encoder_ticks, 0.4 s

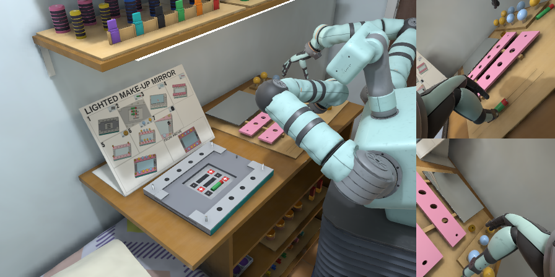R joints 77 131 -54 124 116 -58 47, 468 -426 135, 0 0 -100, 100 -8 0, 81, tips 13 -10 103, 18 89 104, 3 90 105. L joints 135 12 -83 109 106 -107 151, 366 -167 55, 0 0 -100, -98 20 0, 15, tips 13 -20 104, 13 -58 105, 5 -36 62. Torso joints 95. Base. Camera 147 934 754, 40 -73 -56, -89 -45 -5
2922,3534,1435,3461,3363,1392,2585,81,13,-10,103,18,89,104,3,90,105,3578,2180,1108,3284,3259,836,3764,15,13,-20,104,13,-58,105,5,-36,62,95,0,0,2048

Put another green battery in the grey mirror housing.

2921,3533,1434,3461,3361,1393,2585,81,13,-10,103,18,89,104,3,90,105,3561,2167,1093,3287,3236,832,3785,15,13,-20,104,13,-58,105,5,-36,63,96,0,0,2048
